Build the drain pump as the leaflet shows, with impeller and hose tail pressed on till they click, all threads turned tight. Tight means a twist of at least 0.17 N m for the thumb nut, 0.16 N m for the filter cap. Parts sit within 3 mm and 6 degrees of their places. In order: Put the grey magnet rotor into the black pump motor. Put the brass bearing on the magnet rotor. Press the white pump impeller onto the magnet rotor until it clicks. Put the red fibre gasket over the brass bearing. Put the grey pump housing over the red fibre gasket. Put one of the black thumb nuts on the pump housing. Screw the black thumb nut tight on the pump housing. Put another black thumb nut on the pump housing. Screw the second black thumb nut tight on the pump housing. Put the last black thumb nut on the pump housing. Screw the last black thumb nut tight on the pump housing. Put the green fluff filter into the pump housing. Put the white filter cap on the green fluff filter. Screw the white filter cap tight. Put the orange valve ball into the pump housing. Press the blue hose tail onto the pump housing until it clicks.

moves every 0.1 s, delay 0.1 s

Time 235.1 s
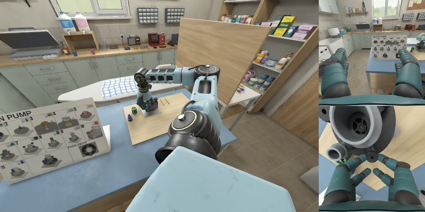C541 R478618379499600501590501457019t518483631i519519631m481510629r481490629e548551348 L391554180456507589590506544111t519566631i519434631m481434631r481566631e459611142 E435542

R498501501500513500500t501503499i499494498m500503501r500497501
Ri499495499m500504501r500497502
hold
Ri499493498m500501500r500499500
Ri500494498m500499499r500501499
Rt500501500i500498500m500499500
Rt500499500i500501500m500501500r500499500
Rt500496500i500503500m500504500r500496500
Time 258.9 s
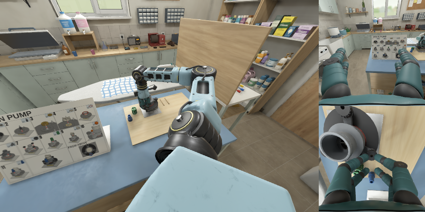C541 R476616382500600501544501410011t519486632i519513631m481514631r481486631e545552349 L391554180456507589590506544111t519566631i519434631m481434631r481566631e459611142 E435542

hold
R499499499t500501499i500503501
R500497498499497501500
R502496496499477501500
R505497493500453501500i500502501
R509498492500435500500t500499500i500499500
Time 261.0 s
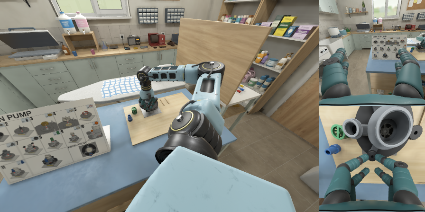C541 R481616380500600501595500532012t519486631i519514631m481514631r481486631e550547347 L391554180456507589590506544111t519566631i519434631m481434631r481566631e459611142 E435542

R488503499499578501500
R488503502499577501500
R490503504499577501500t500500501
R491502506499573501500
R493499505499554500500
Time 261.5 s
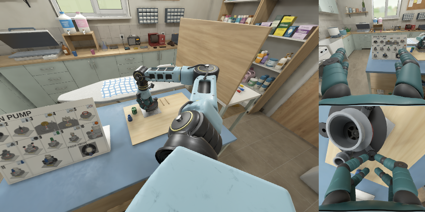C541 R477616381500600501573501431011t519486631i519513630m481514631r481486631e546551349 L391554180456507589590506544111t519566631i519434631m481434631r481566631e459611142 E435542

R496497502500526500500
R501496497500488500500t500501500i500502501
R505497493500457500500
R509498492500437500500i500501500
R511499492500428500500i500499500e509493497
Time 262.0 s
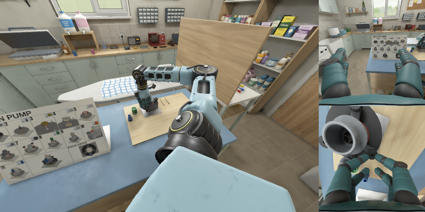C541 R477615380500600500569500427012t519486632i519515631m481514631r481486631e546551349 L391554180456507589590506544111t519566631i519434631m481434631r481566631e460611142 E435542

R512499495500425500500i500499500e511493495
R512499497500424500500e510493495
R513499500500424500500e510493495
R512499502500423500500
R511499504500423500500
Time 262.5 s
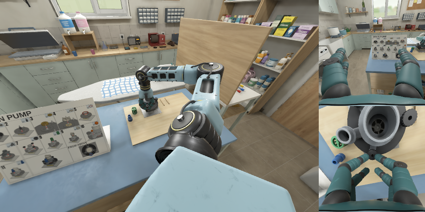C541 R481615379500600501599500514011t519486632i519514631m481514631r481486631e550548347 L391554180456507589590506544111t519566631i519434631m481434631r481566631e459611142 E435542

R510500506500427500500
R507503505500448500500
R504505503500475500500
R499505498500513500500
R495504494500544500500
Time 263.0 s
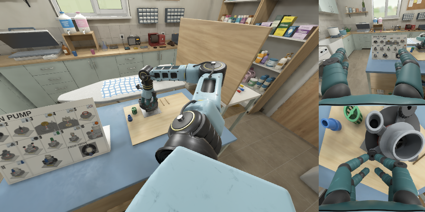C541 R484616381499600500554500584010t519486632i519513631m481514631r481486631e551547346 L391554180456507589590506544111t519566631i519434631m481434631r481566631e459611142 E435542

R492504492499565500500t500499499i500501500
R490504493499574500500
R489503495499576500500
R488503497499577500500i500501501
R488503500499577500500
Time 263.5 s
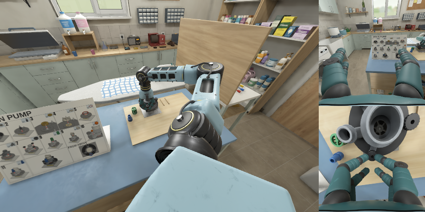C541 R480616379500600501599500511011t519486631i519513630m481514631r481486631e550548347 L391554180456507589590506544111t519566631i519434631m481434631r481566631e459611142 E435542

R489503502499578501500
R490503504499578501500i500502502
R491503506499574501500
R493502505500553501500i500503502
R496503503500530500500t500501501i500504502
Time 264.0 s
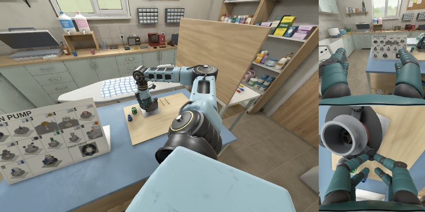C541 R477616381500600500558500419010t519485631i519512630m481514631r481486631e546552349 L390554180456507589590506544111t519566631i519434631m481434631r481566631e459611142 E435542

hold
R499503499
Ri500505502
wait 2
R499500499i500506502
R500497498499497501500
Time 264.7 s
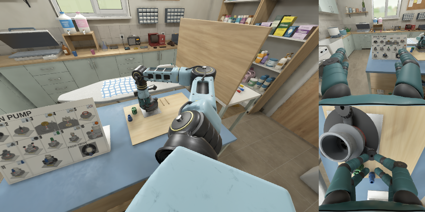C541 R476616382501600501544501410010t519486631i519512631m481514631r481486631e545553350 L390554180456507589590506544111t519566631i519434631m481434631r481566631e459611142 E435542

R502496496499477501500
R505497493500453501500i500504502
R508498492500435500500i500499500
R510499492500427500500i500497499
R512499494500425500500i500496498e510493496
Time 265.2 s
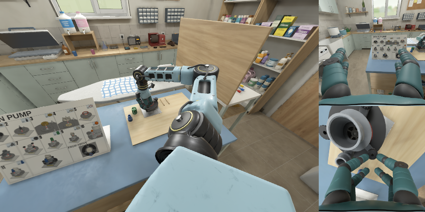C541 R477615380500600501582500443015t519486632i519518633m481514631r481486631e547551349 L391554180456507589590506544111t519566631i519434631m481434631r481566631e459611142 E435542

R513499497500424500500e511495495
R513499500500424500500
R513499502500424500500
R512499504500424500500
R510500505500428500500
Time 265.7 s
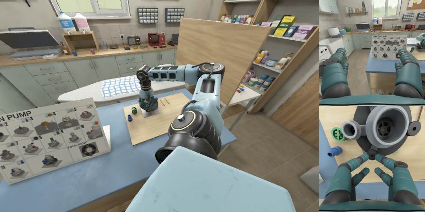C541 R482615379500600500589500545012t519486632i519514631m481514631r481486631e550548347 L391554180456507589590506544111t519566631i519434631m481434631r481566631e459611142 E435542

R507503505500448500500
R503506503500475500500
R499505498500512500500
R495503494500543500500
R492503493500564500500
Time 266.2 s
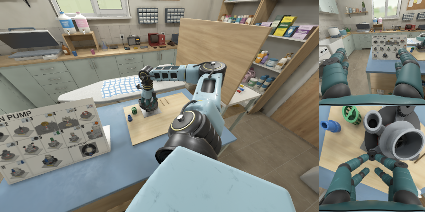C541 R484616381499600500561500579011t519486632i519514631m481514631r481486631e551547346 L391554180456507589590506544111t519566631i519434631m481434631r481566631e459611142 E435542

R490503493500574500500t500500499i500500501
R489503495499577500500
R489503497499577500500
R488503500499577501500
R488503502499577501500
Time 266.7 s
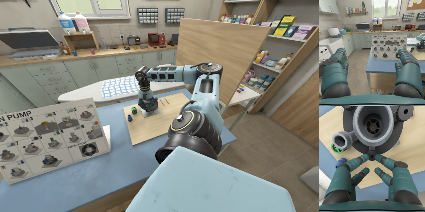C541 R480616379500600501599500489011t519486631i519513630m481514631r481486631e549549348 L391554180456507589590506544111t519566631i519434631m481434631r481566631e459611142 E435542

R489503504499578501500t500499500
R491502506499574501500i500501502
R494499505499554501500i500502502
R496497502500526500500
R500497497500488500500
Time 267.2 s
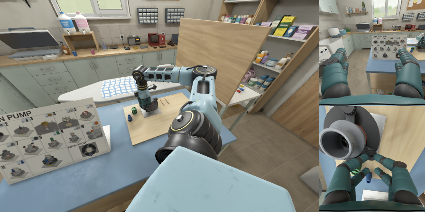C541 R476616381500600500549500413011t519485631i519512631m481514631r481486631e545552349 L391554180456507589590506544111t519566631i519434631m481434631r481566631e459611142 E435542

R504497494500457500500t500501500i500503501
R509498492500436500500i500501500
R511498492500428500500i500500499
R512499494500425500500i500499499e510493496
R512499497500424500500e511495495
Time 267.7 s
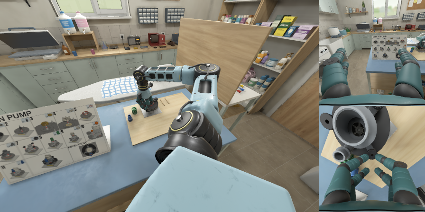C541 R478615379500600501592500461012t519486631i519515632m481514631r481486631e547550348 L391554180456507589590506544111t519566631i519434631m481434631r481566631e459611142 E435542

R512499500500424500500
R512500502500424500500
R512500505500424500500
R510500506500427500500
R507503505500447500500
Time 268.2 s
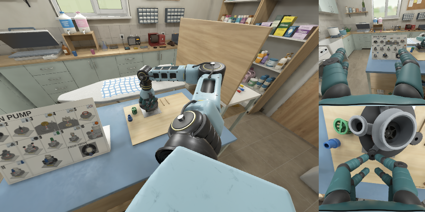C541 R483615380499600500578500563011t519486631i519514631m481514631r481486631e551548346 L391554180456507589590506544111t519566631i519434631m481434631r481566631e459611142 E435542

R504505502500474500500
R500505498500513500500
R496504494500544500500
R492503492500565500500
R490503493499574500500
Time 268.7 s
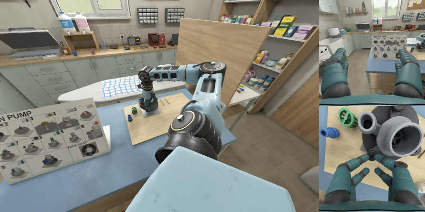C541 R483616380499600501574500567011t519486631i519513630m481514631r481486631e551547346 L391554180456507589590506544111t519566631i519434631m481434631r481566631e459611142 E435542

R489503495499577500500i500501501
R488503497499577500500
R488503500499577501500i500502501
R488503502499577501500
R489503504499577501500
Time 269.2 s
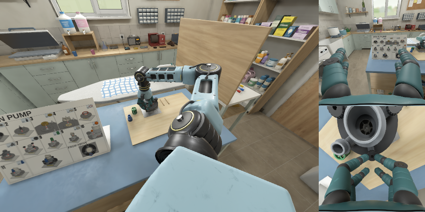C541 R479616380500600501595501468010t519486631i519513630m481514631r481486631e548550348 L391554180456507589590506544111t519566631i519434631m481434631r481566631e459611142 E435542

R491502506499574501500i500502502
R494502505499554501500t500500501i500503502
hold
R498503500
R499503499500504500500i500504502
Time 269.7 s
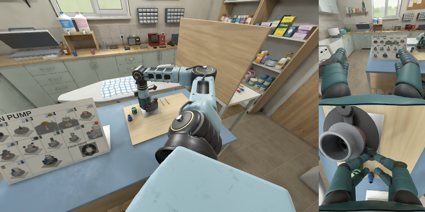C541 R476616382500600500545500411010t519486631i519513631m481514631r481486631e545552349 L391554180456507589590506544111t519566631i519434631m481434631r481566631e459611142 E435542

hold
Ri500505502
hold
R499501499
R499498499
R500496497500488501500i500506502
R503497494500465501500t500499500i500505502
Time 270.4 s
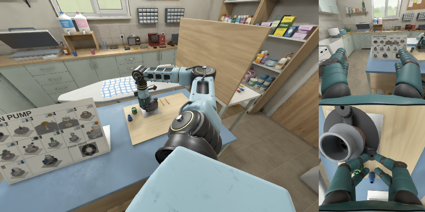C541 R476616382500600501544500410011t519486631i519513631m481514631r481486631e545553349 L391554180456507589590506544111t519566631i519434631m481434631r481566631e459611142 E435542

R507497492500443500500i500501500
R510498491500431500500i500498499
R512499493500426500500i500497499
R512499496500424500500t500501500i500497499e510494496
R512500499500424500500
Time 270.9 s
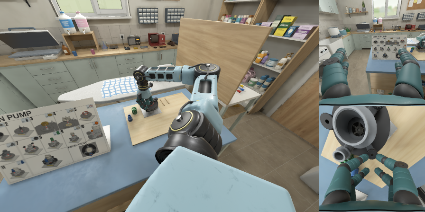C541 R478615379500600501592501461014t519485631i519516632m481514631r481486631e548549348 L391554180456507589590506544111t519566631i519434631m481434631r481566631e459611142 E435542

R512499501500424500500
R512500503500424499500
R511499505500423500500
R509501505500436500500
R506504504500459500500
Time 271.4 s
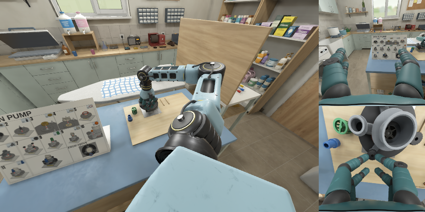C541 R483615380500600500578500563011t519486631i519514631m481514631r481486631e551548346 L391555180456507589590506544111t519566631i519434631m481434631r481566631e460611142 E435542

R502506501500494500500
R497504496500530500500
R493503493500556500500
R491503493500570500500
R490503494499576500500t500499499
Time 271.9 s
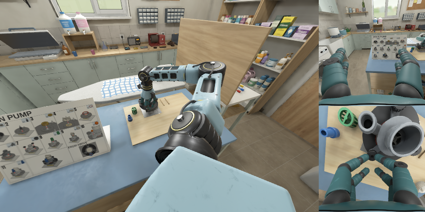C541 R483616380499600501574500567011t519486631i519514631m481514631r481486631e551547347 L391555180456507589590506544111t519566631i519434631m481434631r481566631e459612142 E435542

R489503496499577500500
R488503498499577501500i500501501
R488503501499577501500
R489503503499578501500i500502501
R490503506499578501500
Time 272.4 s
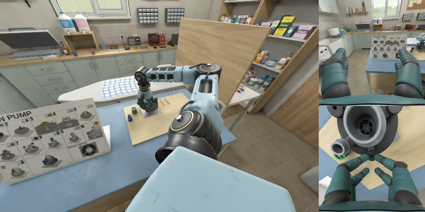C541 R479616380500600501595501468011t519485631i519513630m481514631r481486631e548550348 L391555180456507589590506544111t519566631i519434631m481434631r481566631e459612142 E435542

R492501506499565501500
R495497504500541500500t500501501i500503502
R499496499500507500500i500504502
R503496495500471500500
R507497492500445500500i500501501
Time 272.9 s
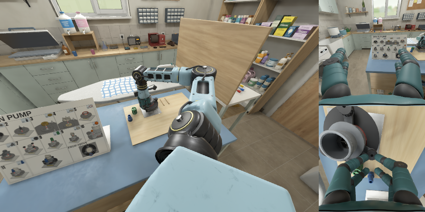C541 R476616381500600500548500412012t519486631i519514631m481514631r481486631e545552349 L391555180456507589590506544111t519566631i519434631m481434631r481566631e460611142 E435542

R509498492500431500500i500499500e509494497
R511499493500426500500i500498499e510495496
R512500496500424500500
R512500498500424500500
R513499501500424500500
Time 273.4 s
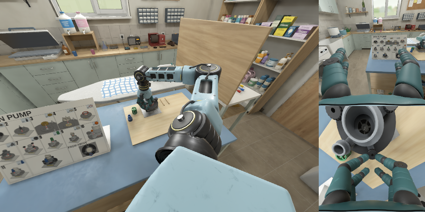C541 R479615379500600501598500482011t519486631i519514631m481514631r481486631e549550348 L391554180456507589590506544111t519566631i519434631m481434631r481566631e459611142 E435542

R512499503500424500500
R511499506500424500500
R508501506500436500500
R505504504500459500500
R502506500500494500500
